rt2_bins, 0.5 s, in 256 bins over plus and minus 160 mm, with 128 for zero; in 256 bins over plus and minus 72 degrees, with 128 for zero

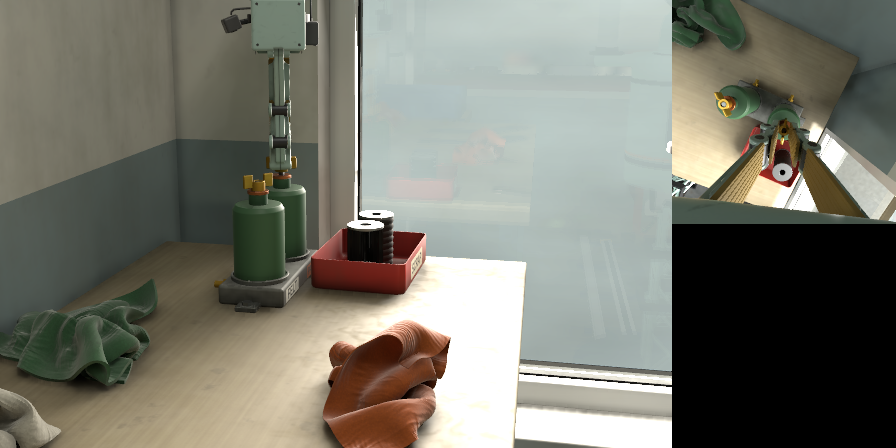R 437 777 199, 0 0 -100, 96 27 0, 20. Base. Camera -934 375 436, 95 22 -24, 22 -98 0

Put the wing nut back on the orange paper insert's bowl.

0 129 128 128 128 128 128 199 128 128 128
